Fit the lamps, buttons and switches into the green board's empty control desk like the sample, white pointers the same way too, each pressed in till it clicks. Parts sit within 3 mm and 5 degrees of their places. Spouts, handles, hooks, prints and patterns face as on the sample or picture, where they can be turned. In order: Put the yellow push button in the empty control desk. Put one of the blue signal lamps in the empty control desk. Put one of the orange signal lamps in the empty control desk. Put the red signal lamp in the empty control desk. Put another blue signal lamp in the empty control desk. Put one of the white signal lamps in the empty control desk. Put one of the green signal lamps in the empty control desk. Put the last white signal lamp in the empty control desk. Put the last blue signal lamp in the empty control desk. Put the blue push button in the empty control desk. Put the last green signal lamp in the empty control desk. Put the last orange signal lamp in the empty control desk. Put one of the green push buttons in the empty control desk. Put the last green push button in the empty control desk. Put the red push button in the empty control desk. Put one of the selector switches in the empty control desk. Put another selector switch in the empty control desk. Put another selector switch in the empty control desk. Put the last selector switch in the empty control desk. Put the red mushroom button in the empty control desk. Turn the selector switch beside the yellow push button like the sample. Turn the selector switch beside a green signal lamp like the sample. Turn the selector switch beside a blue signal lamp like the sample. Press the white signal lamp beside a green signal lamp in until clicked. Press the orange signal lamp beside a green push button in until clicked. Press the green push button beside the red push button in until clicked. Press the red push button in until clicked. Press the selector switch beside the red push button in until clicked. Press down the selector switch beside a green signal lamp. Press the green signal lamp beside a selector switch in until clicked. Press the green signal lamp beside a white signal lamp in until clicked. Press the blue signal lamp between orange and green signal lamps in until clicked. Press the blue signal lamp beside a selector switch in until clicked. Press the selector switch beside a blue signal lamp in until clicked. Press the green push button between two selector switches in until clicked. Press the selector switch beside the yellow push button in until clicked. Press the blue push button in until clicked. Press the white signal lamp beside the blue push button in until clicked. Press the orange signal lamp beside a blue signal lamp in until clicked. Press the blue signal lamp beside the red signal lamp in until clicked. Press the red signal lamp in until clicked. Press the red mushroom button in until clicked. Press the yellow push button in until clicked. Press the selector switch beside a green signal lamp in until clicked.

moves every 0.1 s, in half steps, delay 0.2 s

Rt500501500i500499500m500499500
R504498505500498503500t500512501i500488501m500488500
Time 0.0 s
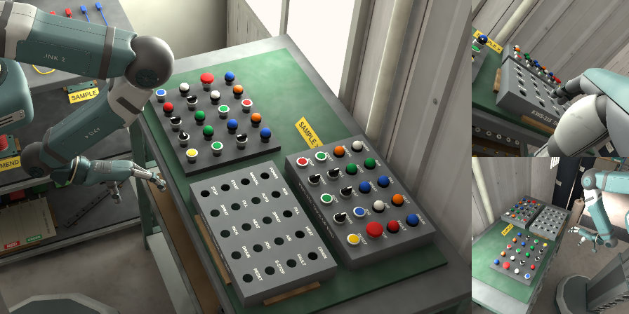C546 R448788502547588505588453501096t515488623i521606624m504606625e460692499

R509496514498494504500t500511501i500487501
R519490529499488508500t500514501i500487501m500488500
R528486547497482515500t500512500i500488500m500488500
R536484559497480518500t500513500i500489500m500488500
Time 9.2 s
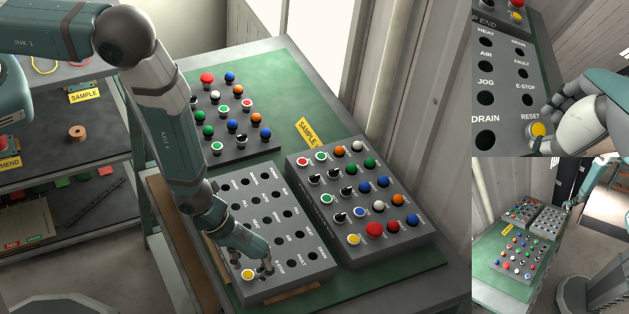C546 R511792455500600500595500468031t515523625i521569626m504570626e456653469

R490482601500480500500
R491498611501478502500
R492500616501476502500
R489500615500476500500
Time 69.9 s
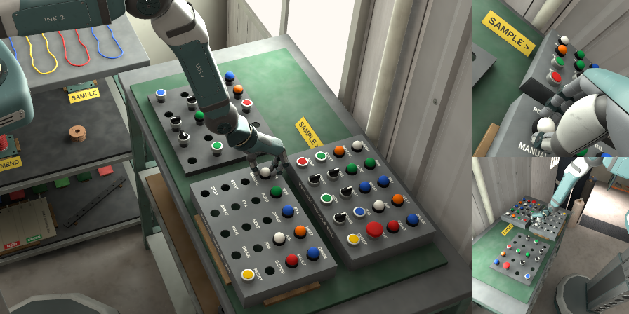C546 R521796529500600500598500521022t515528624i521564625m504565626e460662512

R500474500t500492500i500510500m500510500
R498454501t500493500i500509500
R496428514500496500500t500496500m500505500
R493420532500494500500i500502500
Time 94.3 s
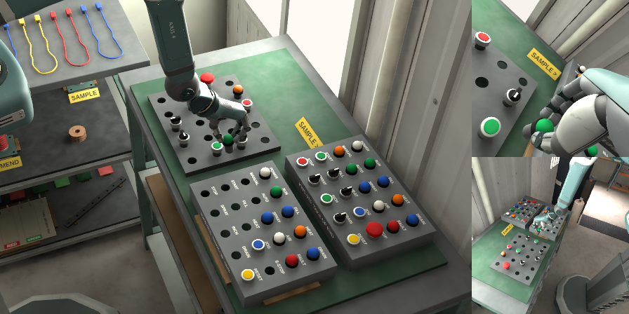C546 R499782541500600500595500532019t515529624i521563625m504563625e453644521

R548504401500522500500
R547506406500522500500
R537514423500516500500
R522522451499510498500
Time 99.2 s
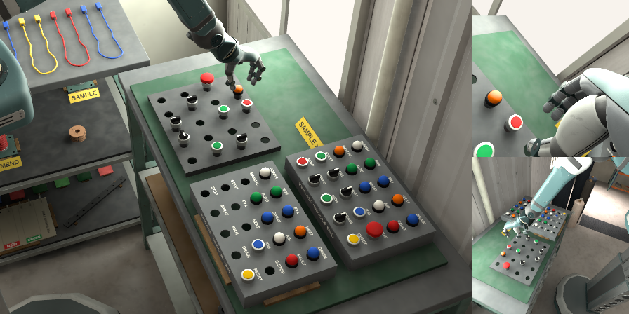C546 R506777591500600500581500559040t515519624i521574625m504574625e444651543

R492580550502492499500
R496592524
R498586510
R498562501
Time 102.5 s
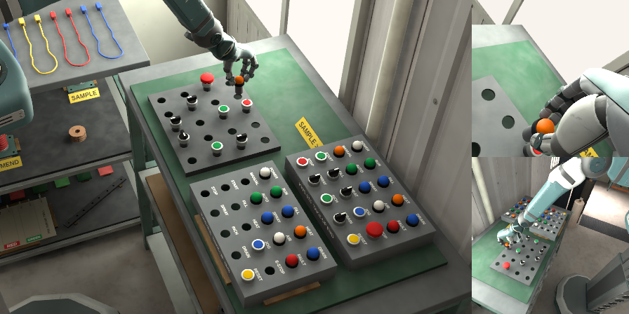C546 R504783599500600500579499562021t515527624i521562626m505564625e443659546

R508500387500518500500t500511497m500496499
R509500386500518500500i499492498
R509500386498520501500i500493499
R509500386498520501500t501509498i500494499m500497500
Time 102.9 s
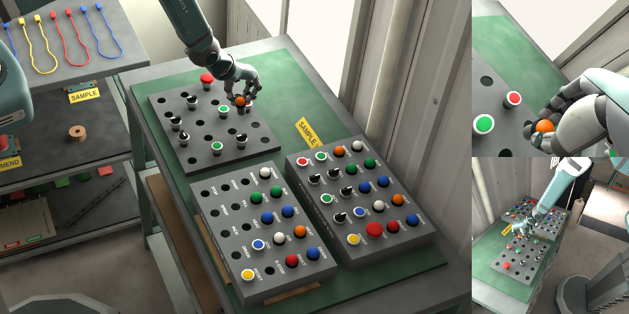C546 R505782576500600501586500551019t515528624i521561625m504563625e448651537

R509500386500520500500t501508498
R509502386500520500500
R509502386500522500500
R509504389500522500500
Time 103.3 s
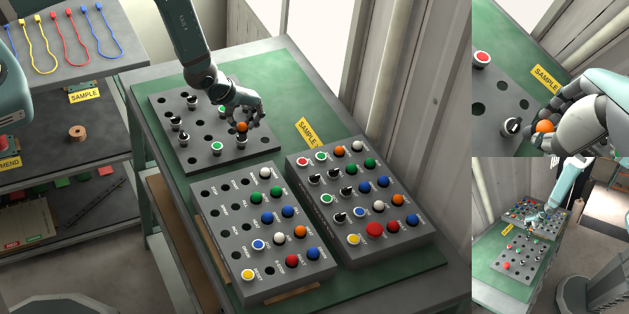C546 R507782555500600500592500539019t515528624i522561626m504563625e453647525

R508510397498520501500
R506518425498514501500
R503524456500508500500
R503516482
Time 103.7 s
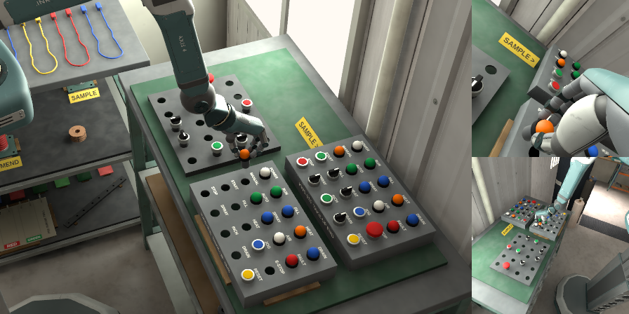C546 R508783532500600501597500524019t515528624i522561626m504563626e456646513

hold
R500500497
hold
hold
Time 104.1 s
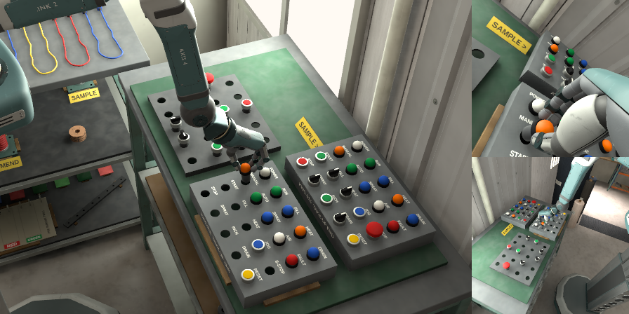C546 R509786524500600500598500519019t515528624i522561626m504563626e458649510

hold
R499502498500500500500
R497504497
R499510498
R500518500
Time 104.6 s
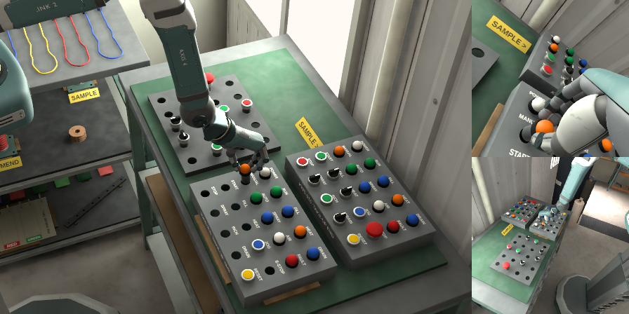C546 R509787524500600500598500519019t515528624i522561626m504563626e458649510

R503528503
R503534503
R504532502
R501524502
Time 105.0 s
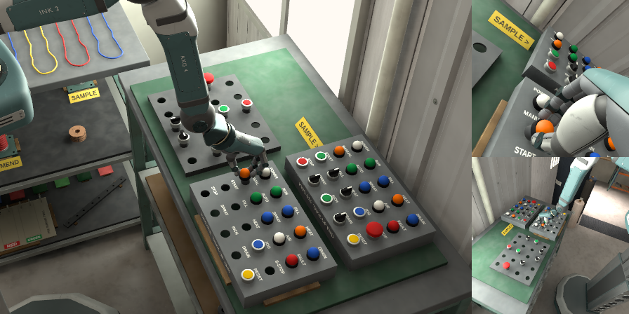C546 R509791524500600500598500519019t515528624i522561626m504563626e459653510

R501514502
hold
hold
R500500500t500505499i499496499m500498499
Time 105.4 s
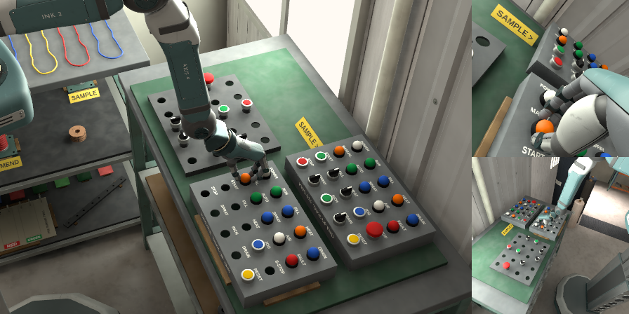C546 R509796524500600500598500519019t515528624i522561626m504563626e460658510

R500498500t500502500i500499500m500499500
R500498500t500499500i500501500m500501500
R500492500t500497500i500503500m500503500
R500472500t500495500i500505500m500505500
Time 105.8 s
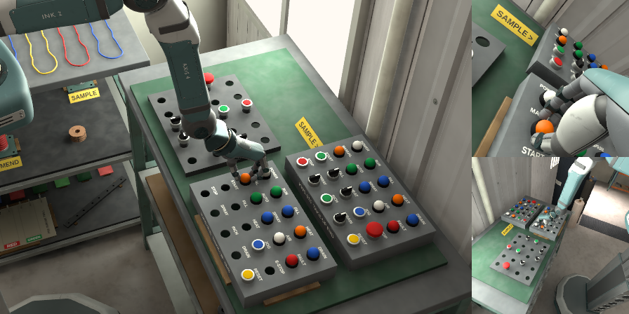C546 R509795524500600500598500519020t515527624i521562626m504563626e460658510

R498448504500498500500t500490500i500514500m500512500
R490426516500496500500t500494500i500511499m500509499
R478420533500492500500
R462446560500486500500
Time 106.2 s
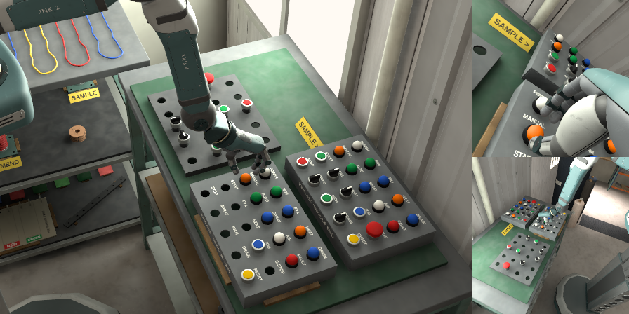C546 R509788525500600500598500520035t515520624i521570626m504571626e458652510

R448480585498480501500
R441496595498476501500
R441506595500476500500
R451536579500480500500
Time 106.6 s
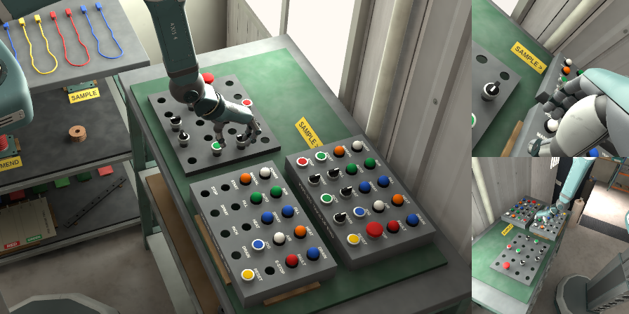C546 R501778538500600500595500531041t515519624i521575625m504574625e453641517

R462568557501486502500
R480584535
R491582515
R497560505500498500500
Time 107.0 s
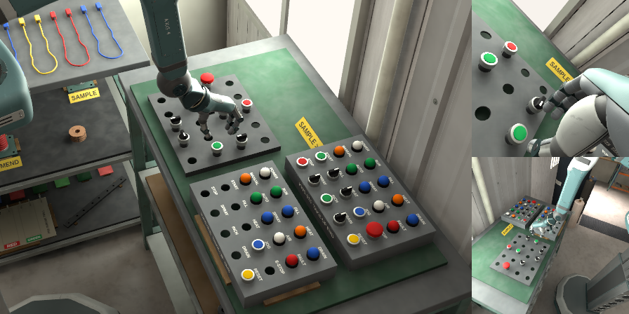C546 R491788553500600500590500543041t515519624i521575625m504574625e451647529

R498536501
hold
R499504498
R500500500
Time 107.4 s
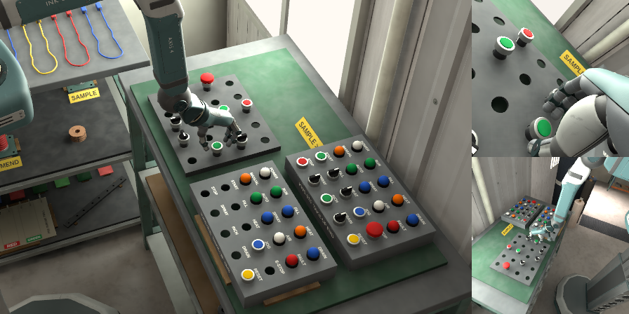C546 R491799554500600500590500544041t515519624i521575625m504574625e453659531

hold
Rt500505500i500496500m500496500
hold
Rt500505500i500496500m500496500
Rt500504500i500496500m500496500
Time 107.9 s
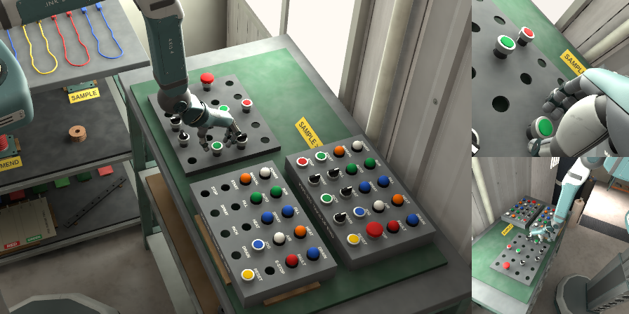C546 R491799554500600500590500544040t515519624i521574625m504574625e453660531

Rt500504500i500496500m500496500
Rt500504500i500496500m500496500
Rt500504500i500496500m500496500
Rt500504500i500496500m500496500
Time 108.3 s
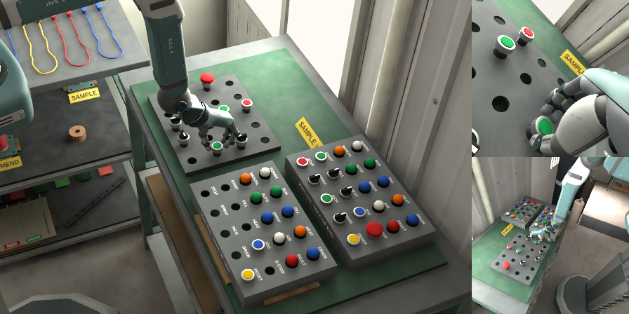C546 R491799554500600500590500544028t515525624i521569625m504568625e453660531

Rt500499500i500496500m500501500
Rt500503499i500499500m500500499
Rt500507498i500498499m500499499
Rt501511497i499497498m500497499
R500498500t501507499i499497499m500498500
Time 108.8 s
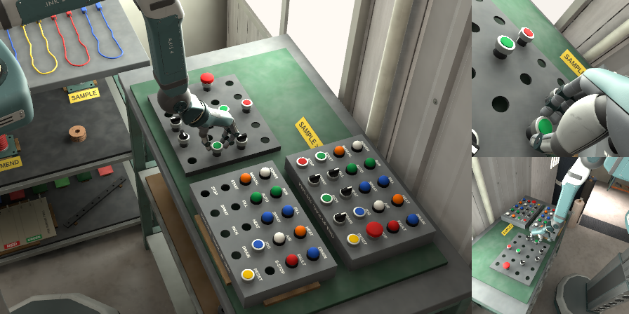C546 R491799554500600500590500544025t515526625i521565625m504566625e453660531

R500486500t501506499m500497500
R500470497i500496499
R501446492500502500500
R503426479500506500500
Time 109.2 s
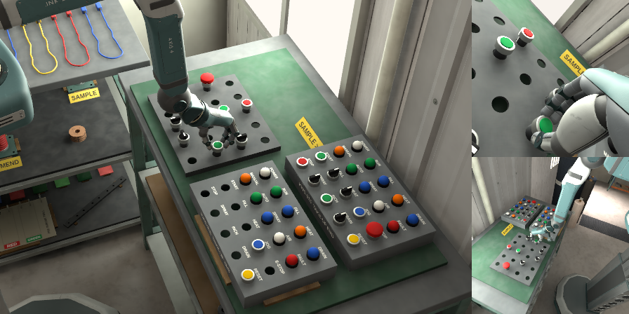C546 R491799554500600500590500544023t515529624i521566625m504567625e453659531

R510430450500512500500
R514452423500518500500
R519476404500522500500t500506499
R521492397500524500500
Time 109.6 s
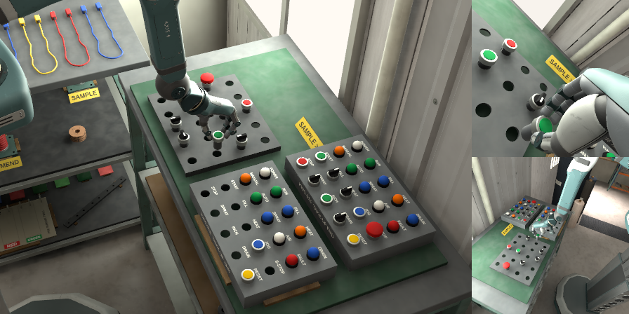C546 R492785549500600500592500540023t515528624i521566625m504566625e451646527

R518504397500522500500
R518510405500522500500
R512518433500514500500
R507524461498508501500m500497499
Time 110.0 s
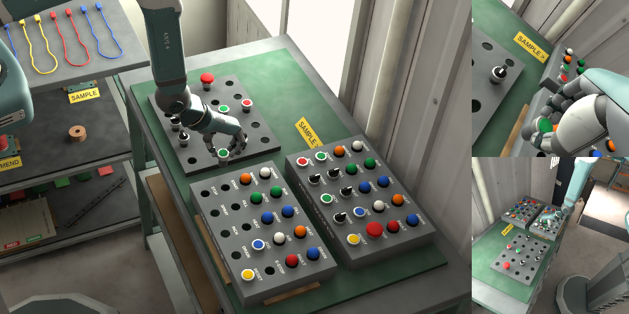C546 R495782531500600501597500526023t515528624i521566625m504566625e455643514

hold
R501506494
hold
R500500497
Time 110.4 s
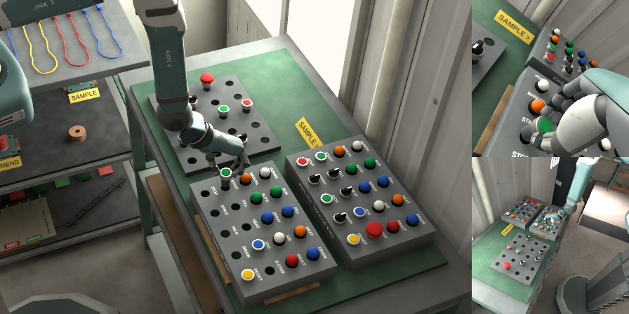C546 R497786519499600500599501517023t515528624i521566625m504566625e457646508

hold
hold
R499500498
R500500497
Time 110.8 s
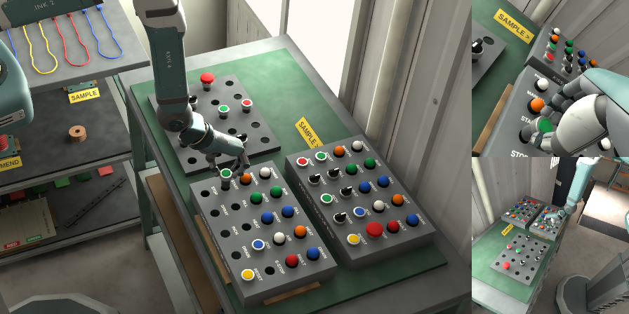C546 R497786519500600500599500517023t515528624i521566625m504566625e457646508

R500502497
R500504497
R500510500
R498518501
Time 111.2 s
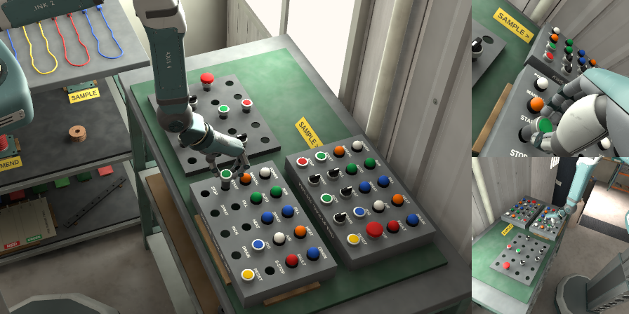C546 R497786518500600500599501517023t515528624i521566625m504566625e457646508

R500528503
R501534502
R501532502
R498524501
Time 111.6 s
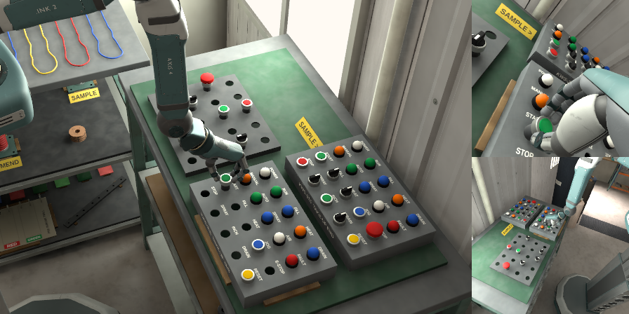C546 R497791518499600500599501517023t515528624i521566625m504566625e458650508

R498514501
hold
hold
hold
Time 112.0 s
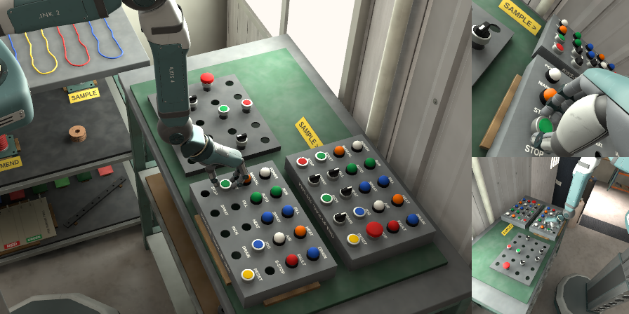C546 R497796519499600500599501517023t515528624i521566625m504566625e460655508

R500498500t500503499i500499500m500499499
R500496500t499500500i500499500m500499500
R500494500t500498500i500502500m500502500
R500490500t500496500i500504500m500504500
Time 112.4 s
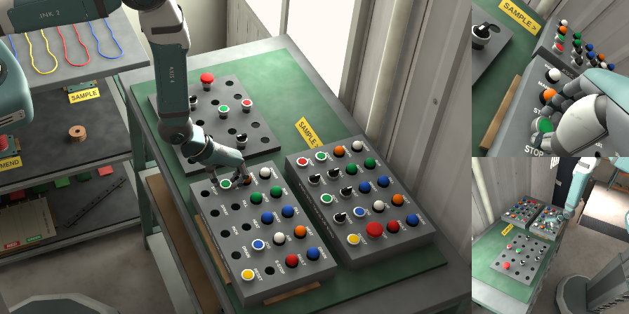C546 R497795519500600500599500517023t515528624i521566625m504566625e460655508

R500474500t500491500i500509500m500509500
R499456506500498500500t500492500i500507500
R499444527500494500500t500495500m500505500
R498444554500488500500t500499500
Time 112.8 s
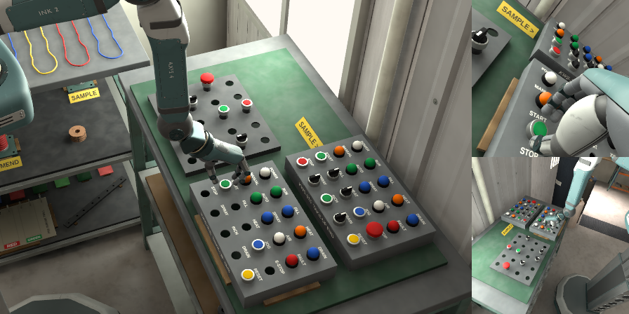C546 R497793519500600500599500517031t515524625i521570625m504570625e459652508

R495462582500482500500
R493486599500478500500
R494500606500476500500
R495502608500478500500
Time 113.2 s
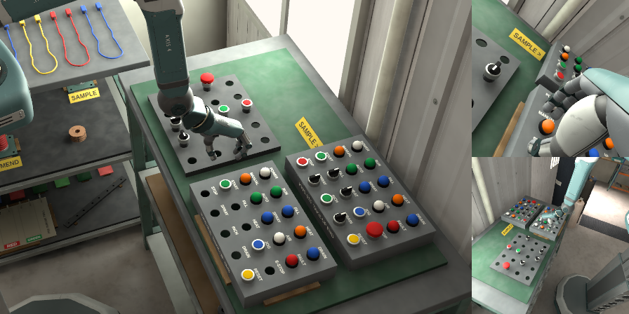C546 R496782531500600500596500527041t515519625i521574625m504575625e455643514

R495500608500478500500
R494498609502480499500
R494500609502480499500
R494500609500480500500
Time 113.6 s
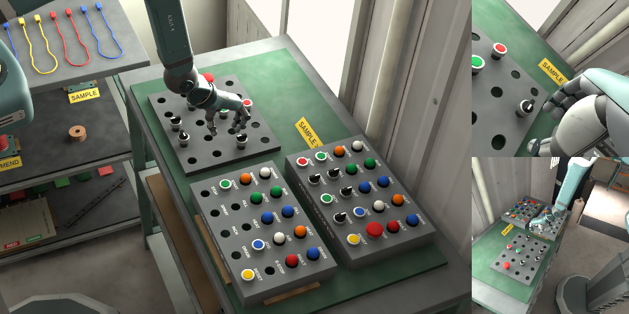C546 R496782554500600499590500543041t515519625i521574625m504575625e451644527

R493500607500482500500
R493504604500482500500
R493524592500486500500
R494550575502490499500
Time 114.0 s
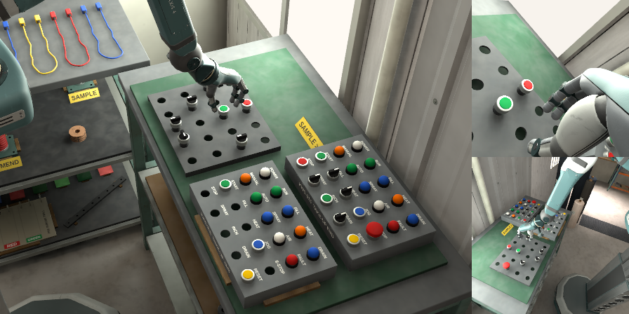C546 R495782576500600500583500555041t515519625i521574625m504575625e446647538

R497566544502494499500
R498570517
R498552504
R498532501
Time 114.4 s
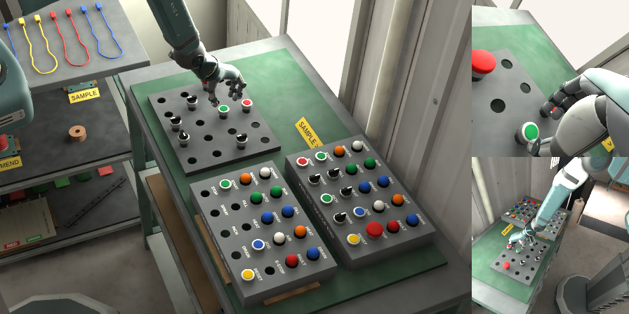C546 R494793589500600500579500561041t515519625i521574625m504575625e444659545

R497514500
R500504500500500500500
R500500500
hold
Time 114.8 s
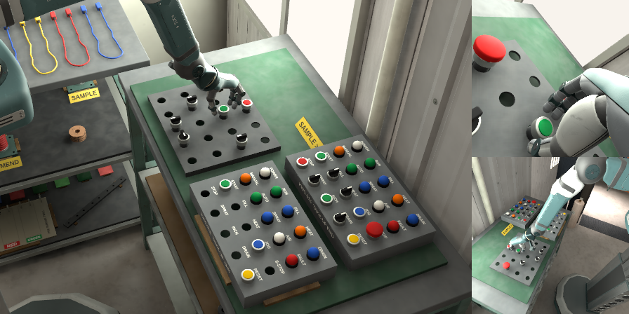C546 R494799589500600500579500561041t515519625i521574625m504575625e445666546

Rt500506500i500496501m500495500
hold
Rt500506500i500496500m500495500
Rt500505500i500494500m500495500
Rt500505500i500494500m500495500
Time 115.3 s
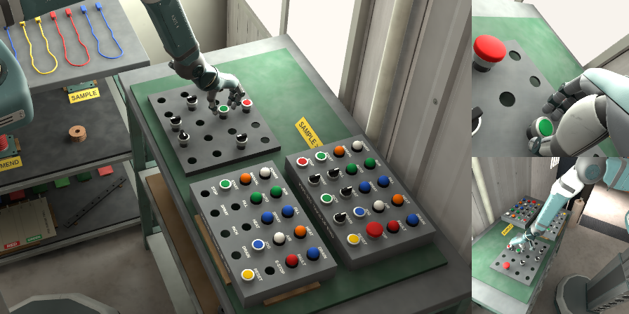C546 R494799589500600500579500561034t515523625i521572626m504572625e445666546

Rt500505500i500495500m500495500
Rt500500499i500494500m500495500
Rt500503499i500497499m501499500
Rt501507498i500496499m501499499
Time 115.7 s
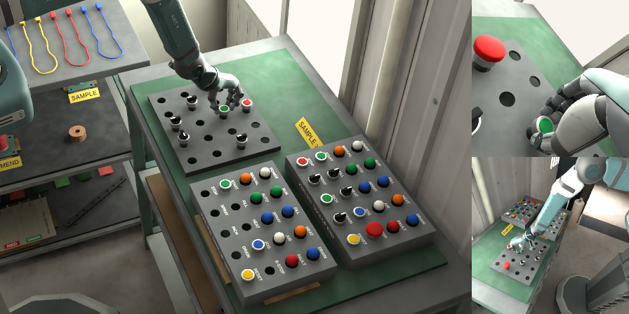C546 R494799589500600500579500561024t515527625i521566626m504567625e445666546

Rt501513497i499495498m500499499
R500498500i499494498m500498499
R500486500i499493498m500497499
R500468497m500496499
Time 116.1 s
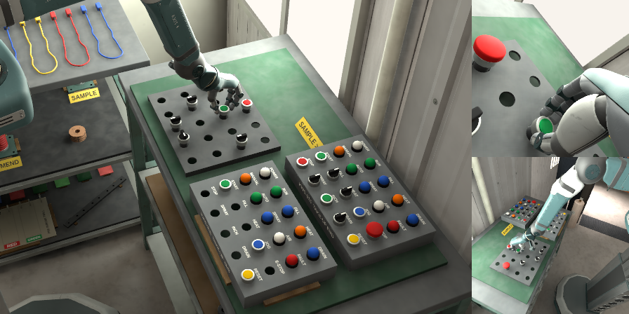C546 R494799589500600500579500561023t515527624i521565626m504566625e445666546

R501442492
R501426476500504500500
R502432446500508500500
R502452418500514500500
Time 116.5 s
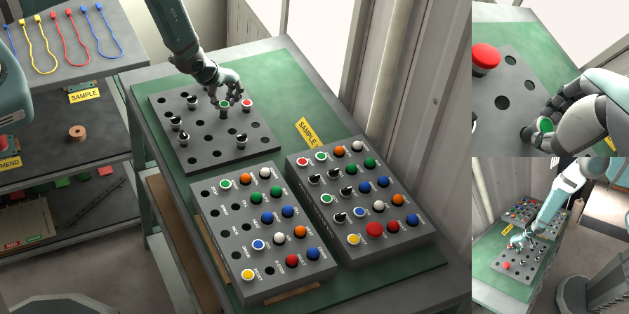C546 R494793589500600500579500561022t515528624i521565625m504566625e444660546

R504476401500518500500
R506492394498518501500
R506500391498520501500
R506502391498520501500
